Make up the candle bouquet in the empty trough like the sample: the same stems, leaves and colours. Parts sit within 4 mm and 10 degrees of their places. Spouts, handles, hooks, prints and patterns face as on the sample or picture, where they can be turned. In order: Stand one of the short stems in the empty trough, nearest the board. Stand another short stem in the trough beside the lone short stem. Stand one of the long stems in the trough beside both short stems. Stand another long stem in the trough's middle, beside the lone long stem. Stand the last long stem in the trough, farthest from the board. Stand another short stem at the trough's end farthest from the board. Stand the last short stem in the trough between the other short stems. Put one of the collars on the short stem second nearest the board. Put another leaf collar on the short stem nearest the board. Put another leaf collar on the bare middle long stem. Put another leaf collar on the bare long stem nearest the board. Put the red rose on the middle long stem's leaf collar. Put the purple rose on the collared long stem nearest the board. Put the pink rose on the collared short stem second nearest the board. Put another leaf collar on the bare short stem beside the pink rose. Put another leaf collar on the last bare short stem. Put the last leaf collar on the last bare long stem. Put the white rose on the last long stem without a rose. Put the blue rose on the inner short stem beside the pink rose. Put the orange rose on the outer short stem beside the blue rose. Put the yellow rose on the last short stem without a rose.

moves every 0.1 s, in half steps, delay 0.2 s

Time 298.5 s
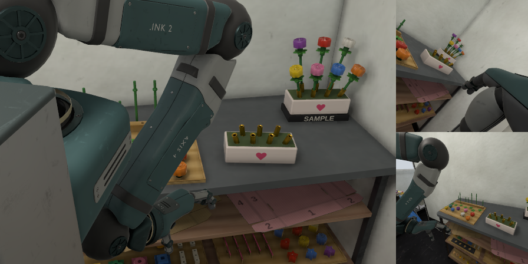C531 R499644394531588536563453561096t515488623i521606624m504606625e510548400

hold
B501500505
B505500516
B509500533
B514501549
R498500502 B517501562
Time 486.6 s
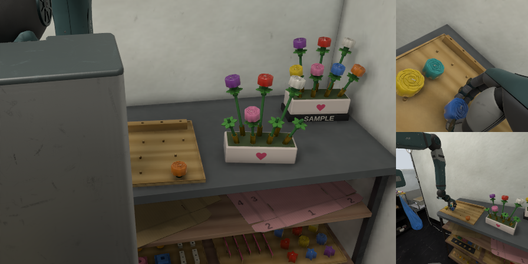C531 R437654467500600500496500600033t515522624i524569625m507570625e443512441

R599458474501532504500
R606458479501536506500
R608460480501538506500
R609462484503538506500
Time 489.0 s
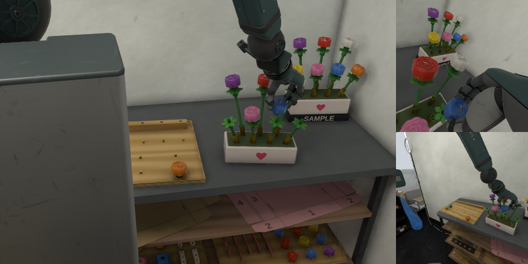C531 R558620479488597523590500543033t515522624i524569625m507570625e503500414

R498504500
hold
hold
R498504500
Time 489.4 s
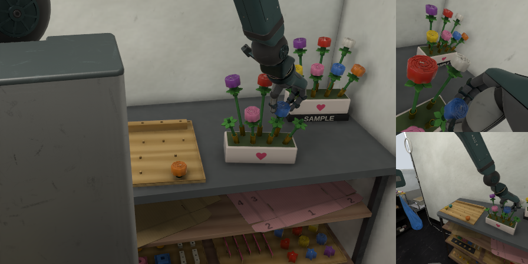C531 R559622480489596524590500543033t515522624i524569625m507570625e503502415

R496510501500498500500
R496512501
R498510502
R498510502
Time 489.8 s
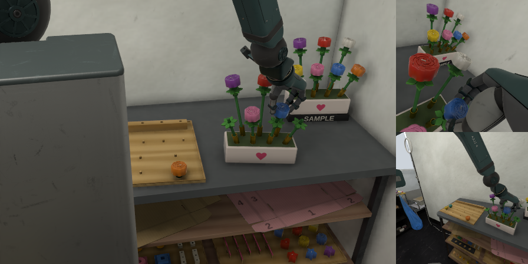C531 R558624480489597524590500544033t515522624i524569625m507570625e503503415

R498512502
R497514505
R497516505500498500500
R497516505
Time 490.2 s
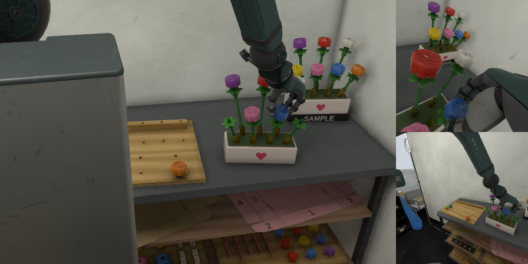C531 R558625481489596524590500544033t515522624i524569625m507570625e503505416

R496518503
R498514502
hold
hold
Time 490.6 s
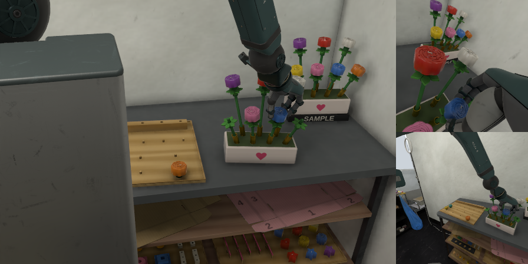C531 R558627481489596524590499545033t515522624i524569625m507570625e503506416

hold
R498510500
hold
R498508500t501508498i499495499m500497499
R500504500t499500500i500499500m500499500
R500502498t500498500i500502500m500502500
Rt500497500i500505500m500504500
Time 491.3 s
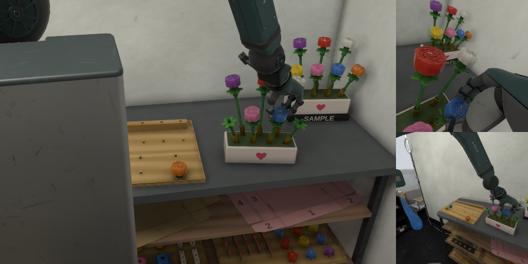C531 R558627482489596524590499545034t515521624i524569625m507570624e503506416

Rt500494500i500510500m500508500
R500500500m500507501
R502488498t500497500i500504500m500504501
R503468493500500500500
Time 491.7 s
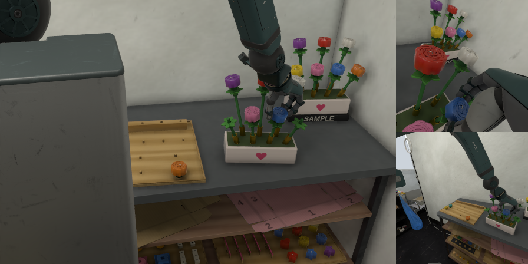C531 R558627481489597523590500545048t515515624i524578625m507578625e503506416

R499452484500500498500t500499500i500501500m500501500
R487442472498498498500
R464454458493492497500
R436478451491486496500
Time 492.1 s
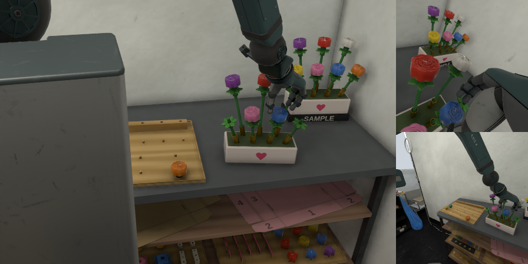C531 R557619478490597523589499545051t515514624i524580625m507579625e502498414

R414506451491480494500
R405526457490476492500
R404538465488472492500
R404546473488470492500
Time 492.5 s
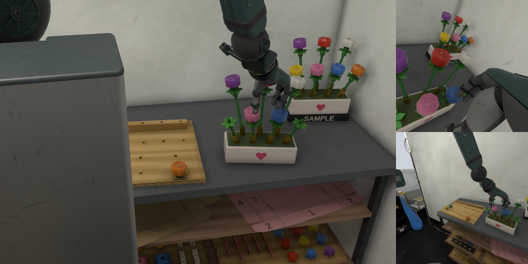C531 R542618468492598516583498556051t515514624i524580625m507580625e497489412

R403550479488468490500
R402552486488466490500
R403554491490466490500
R404556495490464492500
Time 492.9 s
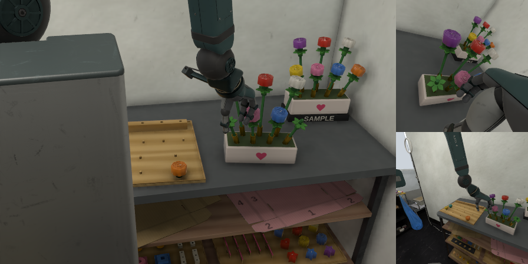C531 R522628463497600506568498573051t515514624i524580625m507580625e493491418

R404558499490464492500
R405560505492464491500
R412560508495468493500
R425556510497474494500
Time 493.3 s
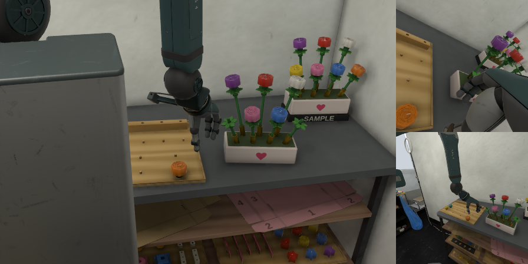C531 R503640462503600499547499588051t515514624i524580625m507580625e486500427

R447546510497482496500
R473532507498490498500
R489518504
R496508501
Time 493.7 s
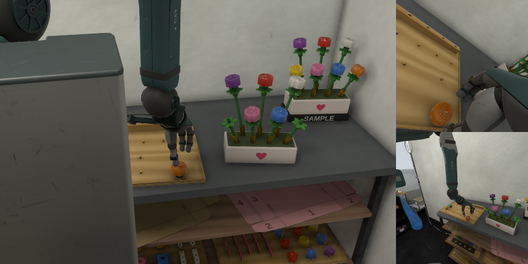C531 R492650464507600498534500594051t515514624i524580625m507580625e481509433

hold
R500500500
hold
R500510500
R500528500
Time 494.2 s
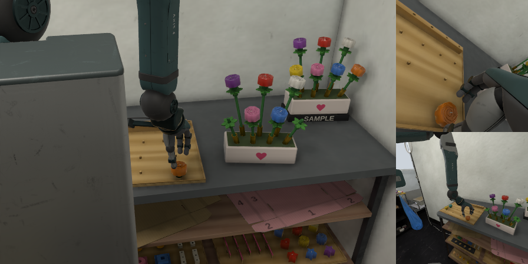C531 R492651464506600497534500594051t515514624i524580625m507580625e481510433

R500538500
R500534500
R500524500t500505500i500495500m500495500
R500514500
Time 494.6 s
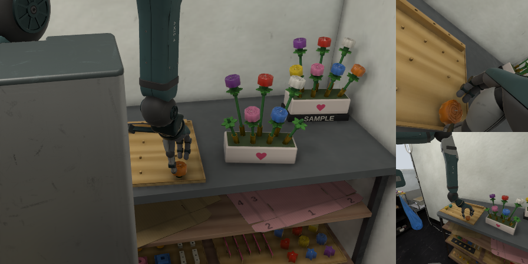C531 R492656464506600497534500594051t515514624i524580625m507580625e481516434

Rt500505500i500495500m500495500
Rt500504500i500495500m500495500
Rt500504500i500495500m500495500
Rt500504500i500495500m500495500
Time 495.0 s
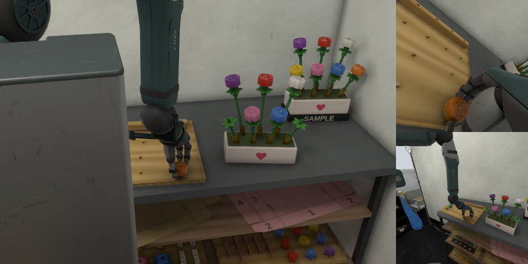C531 R492659464506600497534500594041t515519624i524575625m507574625e481518434

Rt500499500i500494500m500500499
Rt500503499i499498499m500498499
Rt501510498i499497499m500496499
Rt502516497i499495499m499493499
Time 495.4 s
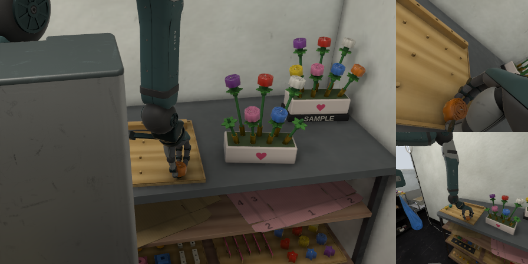C531 R492659464506600497534500594037t515519625i524569626m507571625e481518434

Rt501512498i499495499m499495499
R500490500i499494499m500494498
R502474500t501511498
R519460492500508502500t501512498m500494498
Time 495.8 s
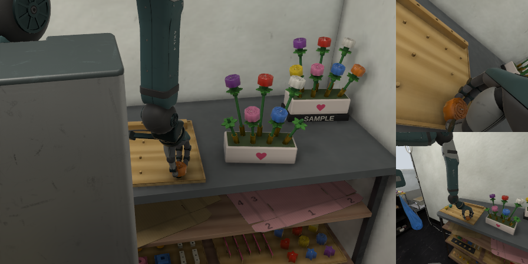C531 R492659464506600497534500594034t515521624i524570625m506571625e481517434

R548452483501520506500
R573452476499528508500
R589454475500534510500t501513498i499493499m500493498
R598458480500538512500
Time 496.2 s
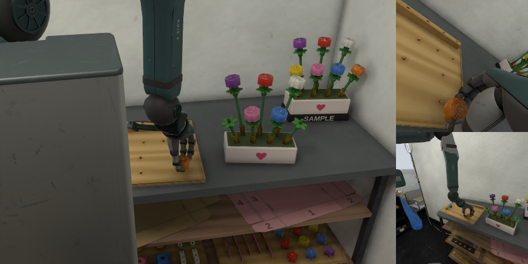C531 R498650462504600498542501591034t515521624i524570626m506570625e486508430

R599460484500538512500t500514497i499493498
R600460490501538514500t501515497i499493498
R602462493503538514500t501516497m500492498
R604462499503538514500
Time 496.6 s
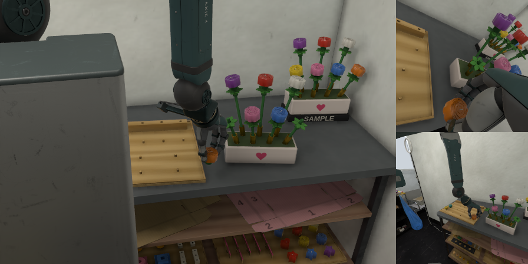C531 R517642458494600498564505577034t515521624i524570625m506570625e495501421

R605462505503538514500
R608460513503536516500
R610462521503536516500
R611462528504534513500
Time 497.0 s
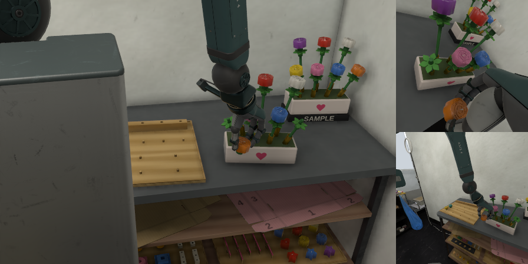C531 R537634459483599503582512557033t515522624i524570625m506570625e502498413

R608464535504532513500
R604466544504528511500
R601468553502524512500
R590476559502518510500
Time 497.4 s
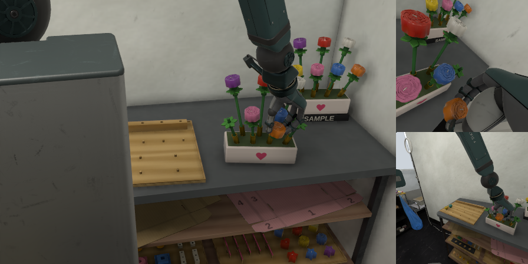C531 R559626465475596511591520536033t515522624i524570625m506570625e507502410

R576486561503514506500
R549498548503508504500
R522508529
R502512512
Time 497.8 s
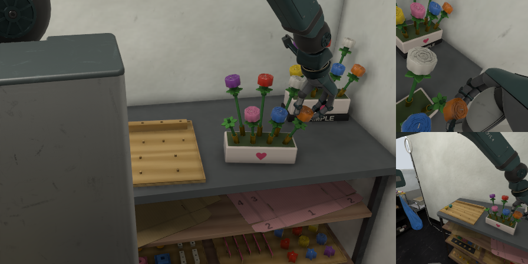C531 R576622477470594515593526525033t515522624i524570625m506570625e510518412

R499506504
hold
R500500500
hold
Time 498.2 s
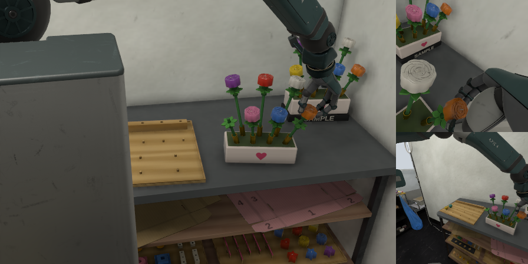C531 R578624480469594516593526524033t515522624i524570625m506570625e510521413

R498502500
R498504502
R496508503500502502500
R496510503
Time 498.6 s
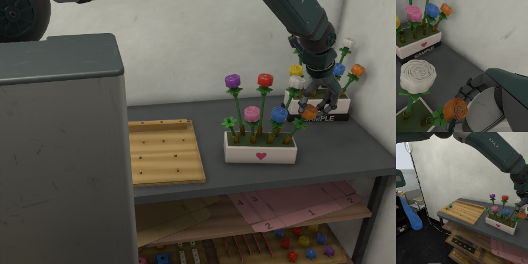C531 R577624480470594516593526524033t515522624i524570625m506570625e510521413

R496510503
R494508503500498500500
R494510503
R492512503
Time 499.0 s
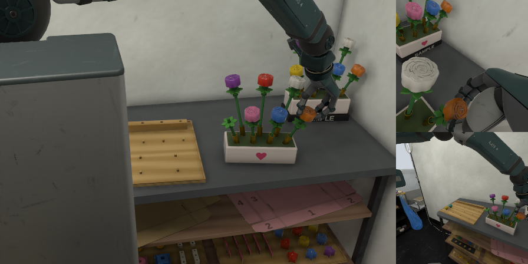C531 R577626481469594516593527524033t515522624i524570625m506570625e510523413

R492514503
R492518503500498500500
R492516503
hold
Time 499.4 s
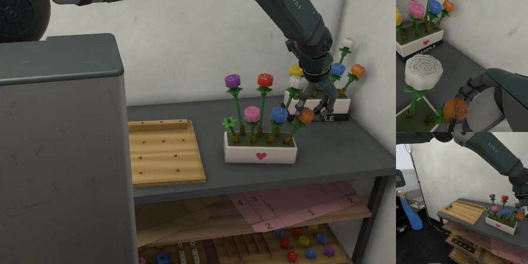C531 R576628481469594516593527524033t514522624i524570625m506570625e510524414

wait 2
R498506500t501508499i500496500m500496499
R500502500t500501500i500500501m500499500
Rt500498500i500502500m500502500
Rt500496500i500504500m500504500
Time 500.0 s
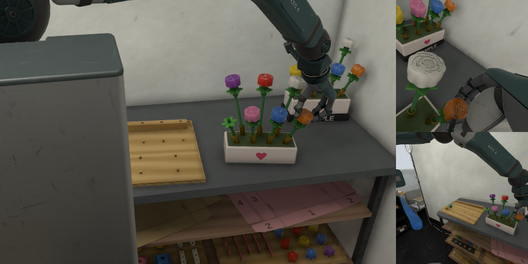C531 R576628481469594516593527525034t514521624i524570626m506570625e510524414

Rt500493500i500508499m500509500
R500496498t501495500
R505478495500502500500m500504500
R508458488i500502500m500501500
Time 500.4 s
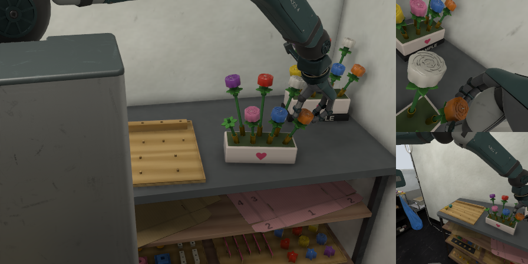C531 R575629481469594515593527525046t514516625i524576625m506577626e510524414

R492446481500498498500
R464448472499492496500
R429460466499486494500
R400476465497480492500
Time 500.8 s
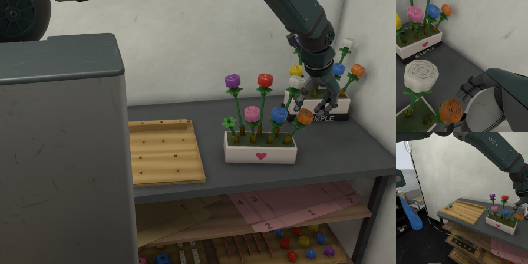C531 R575621479470594515593526525050t515514625i524579625m506579626e509511412

R386492468497474492500
R383500473497470492500
R382506477496468491500
R382510479496466491500
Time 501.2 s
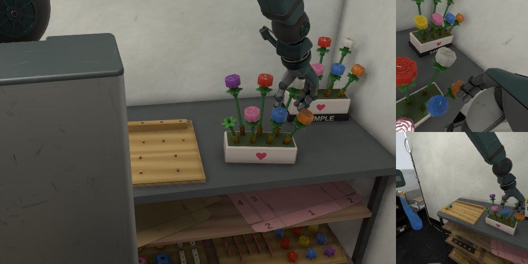C531 R555616471474596510590521539050t515514625i524579625m506579626e501493412

R381514481496464489500
R381514485496464489500
R384514489496462489500
R388516490496462489500
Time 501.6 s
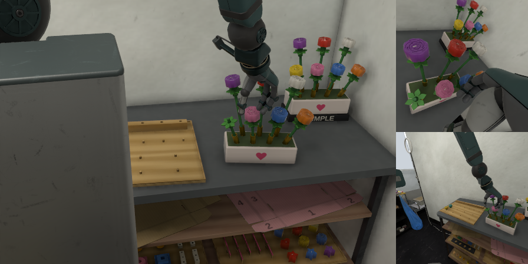C531 R531618467481598502579514560050t515514625i524579625m506579626e492485414

R393516491498462488500
R395516491498462488500
R399516492500462488500
R401516494500462488500
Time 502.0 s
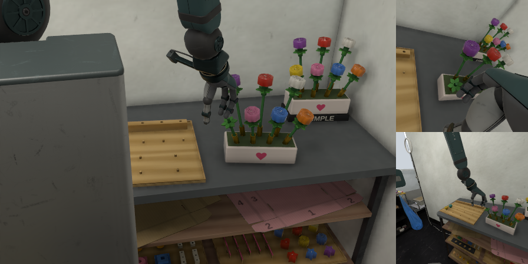C531 R510621464490599496561509579050t515514625i524579625m506579626e484483418

R404518495500462488500
R404518495500462488500
R406518495500462488500
R408518495500462488500
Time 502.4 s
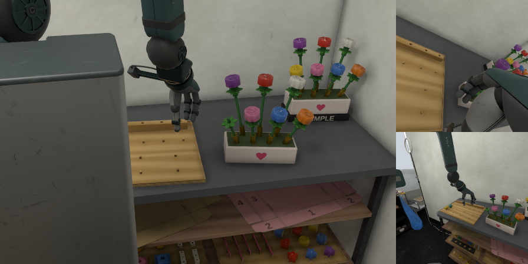C531 R491625463501600494538505592050t515514625i524579625m506579626e475484424

R408518497502462489500
R408518497502462489500
R410518496502462489500
R410520496502462489500
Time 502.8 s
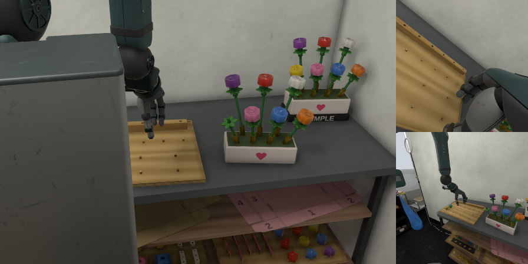C531 R473629462511599497511502599050t515514625i524579625m506579626e464488430

R408522497504462489500
R408520499504460489500
R408522499504460489500
R408524499504462491500
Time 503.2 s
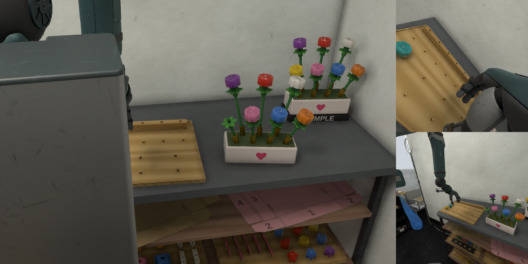C531 R455633461520598503484500599050t515514625i524579625m506579626e451493434

R404526497504462491500
R402528500504460491500
R400534500504460491500
R399538502507462493500
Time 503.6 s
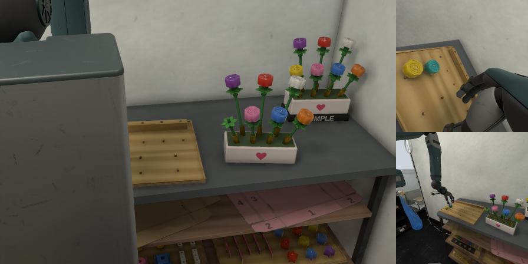C531 R437638462525596512457500590050t515514625i524579625m506579626e437499437

R407544501505466495500
R421546500505474495500
R451540501504484497500
R478528500502492500500
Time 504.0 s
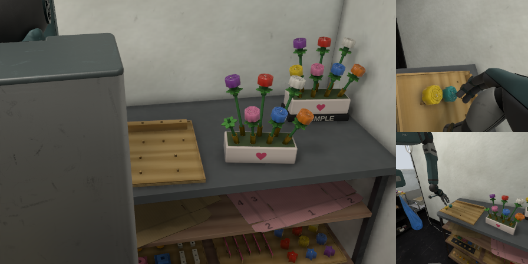C531 R418646463527594522435500576050t515514625i524579625m506579626e422508437

R492514499
hold
hold
hold
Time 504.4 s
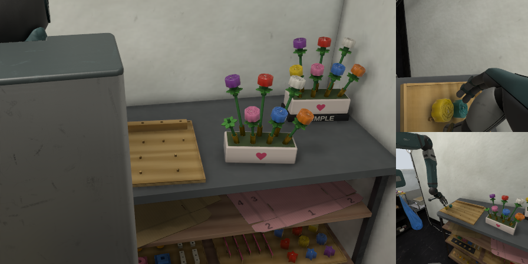C531 R413651463526593525431500573050t515514625i524579625m506579626e420512437

R500518500
R502536500
R502540500
R500532500t500506500i500495500m500494500
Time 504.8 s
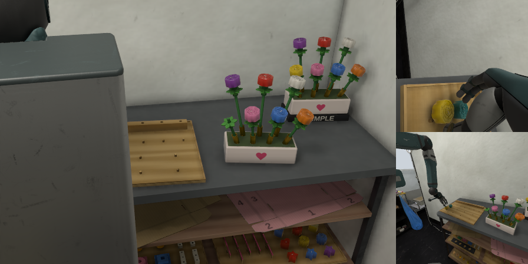C531 R413653463526593525431500573050t515514625i524579625m506579626e420516438

R500518500
R500508498i500495500m500494500
Rt500505500i500495500m500494500
Rt500504500i500495500m500494500
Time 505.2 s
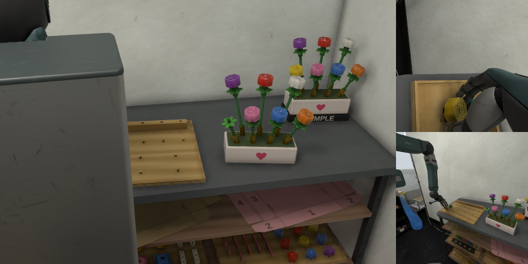C531 R413659463526593525431500573041t515519625i524575625m506574626e420521438

Rt500501500i500495500m500497500
Rt500504499i500499500m500498499
Rt501511498i499497499m500496498
Rt501517496i499495498m500493497
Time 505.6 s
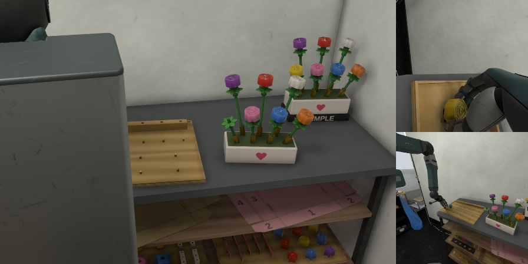C531 R413659463526593525431500573036t515520625i524571626m506570626e419521438

Ri499493498m500492497
Rt501516496i499492498m500491497
R500498500i499492499
R502482500
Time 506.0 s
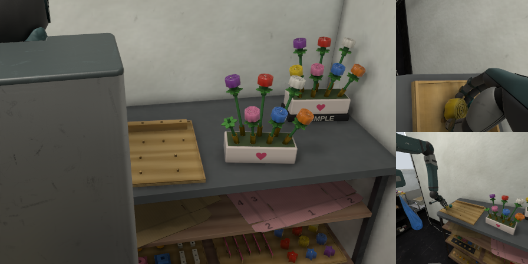C531 R413659463526593525431500573034t516522624i524571625m506570625e419521438

R508466501500502500500
R532456506502506500500
R561454511504512499500
R586456515506518499500
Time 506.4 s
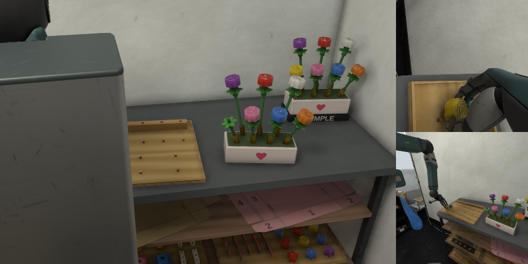C531 R414655463526593525432500573033t516522624i524571625m507570625e422515438

R601456516508522499500
R607458517509524496500
R609460517511522496500
R609464517511522494500
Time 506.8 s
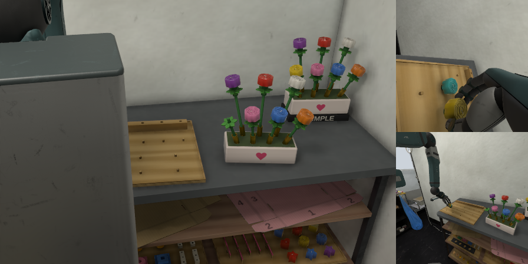C531 R432645466531592525443497582033t516522624i524571625m507570625e436508440

R611466518511522494500
R611466518511522492500
R611466518513522492500
R611468516513520492500
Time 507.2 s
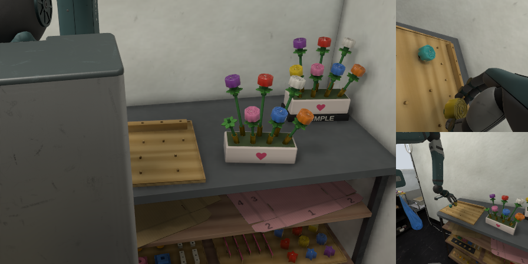C531 R454638469538589527456492590033t516522624i524571625m507570625e452503439

R611468516510520490500
R611468518510520490500
R611470518510518490500
R611472518508518488500
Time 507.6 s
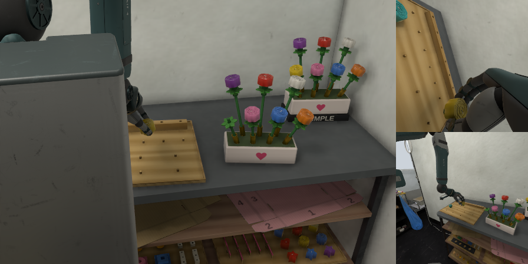C531 R476631473547584528469487594033t516522624i524571625m507570625e466500435

R611472518508518490500
R611474518506518491500
R611478518506516491500
R601486518504514491500t500515497
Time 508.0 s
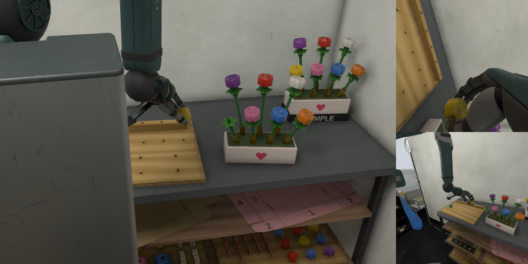C531 R499625477556579526480482596033t516522624i524571625m507570625e478498430

R584496515503512495500
R555506512502508498500
R528514507
R509510502
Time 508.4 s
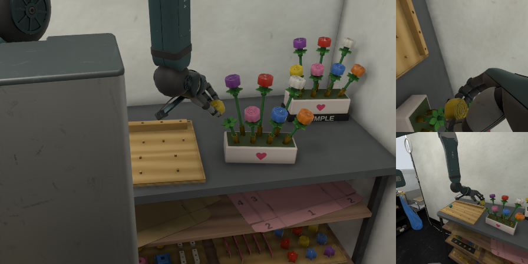C531 R518622480562575522489481597033t515522624i524571625m507570625e485499427

hold
R500500500
hold
hold
R502504502501502504500
